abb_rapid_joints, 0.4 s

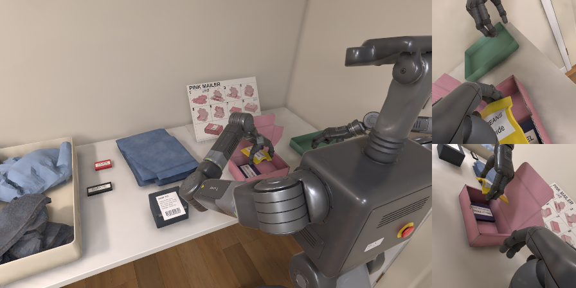R joints 54 93 -68 123 108 -32 -33, 363 -307 154, 12 14 -98, 66 73 18, 60, tips 15 9 124, 24 85 125, 7 84 125, -10 40 66, -21 39 60. L joints 54 15 -51 92 70 -81 -28, 441 -41 130, 0 -1 -100, -5 100 -1, 72, tips 15 -5 124, 24 -94 125, 7 -89 125, -10 -41 64, -21 -39 58. Torso joints 317. Base. Camera -253 503 791, 74 -36 -57, -41 -91 5
T_ROB_R: MoveAbsJ [54.0,93.5,-68.1,123.0,107.6,-32.3,-32.8], vmax, fine, tool0;
T_ROB_R: g_MoveTo 60.0;
T_ROB_R: Set_thumb [15.3,9.4,124.4];
T_ROB_R: Set_index [23.5,84.8,125.3];
T_ROB_R: Set_middle [6.8,84.1,125.1];
T_ROB_R: Set_ring [-9.6,39.8,65.9];
T_ROB_R: Set_little [-21.2,38.7,59.8];
T_ROB_L: MoveAbsJ [54.4,15.0,-51.1,92.3,69.9,-80.8,-28.1], vmax, fine, tool0;
T_ROB_L: g_MoveTo 71.7;
T_ROB_L: Set_thumb [15.2,-5.1,124.4];
T_ROB_L: Set_index [23.9,-94.4,124.7];
T_ROB_L: Set_middle [6.8,-89.2,125.1];
T_ROB_L: Set_ring [-9.6,-40.8,64.4];
T_ROB_L: Set_little [-21.4,-39.3,58.2];
Set_torso [316.9];
Set_base [0.0,0.0,0.0];

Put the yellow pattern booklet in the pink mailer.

T_ROB_R: g_MoveTo 60.3;
T_ROB_R: Set_thumb [15.3,9.8,124.4];
T_ROB_R: Set_index [23.6,84.5,125.4];
T_ROB_R: Set_little [-21.0,38.6,59.8];
T_ROB_L: MoveAbsJ [54.3,15.2,-51.0,92.6,70.0,-80.8,-28.1], vmax, fine, tool0;
T_ROB_L: g_MoveTo 49.4;
T_ROB_L: Set_thumb [16.2,-19.4,123.9];
T_ROB_L: Set_index [22.8,-85.9,125.8];
T_ROB_L: Set_middle [5.8,-83.7,125.1];
T_ROB_L: Set_ring [-9.6,-40.8,61.4];
T_ROB_L: Set_little [-20.9,-39.3,55.1];
Set_base [0.1,0.1,0.0];
